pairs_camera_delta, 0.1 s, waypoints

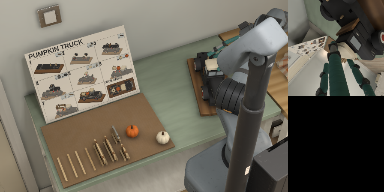R 292 -149 1954, -80 47 38, 59 50 63, 67. Base. Camera 1519, -2 -68 -73

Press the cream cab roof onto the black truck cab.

position x=+0 y=+6 z=+6 rotation rx=+0.1 ry=+0.1 rz=+0.0 grip=-15 | base forward=+0 left=+0 turn_left=+0.0
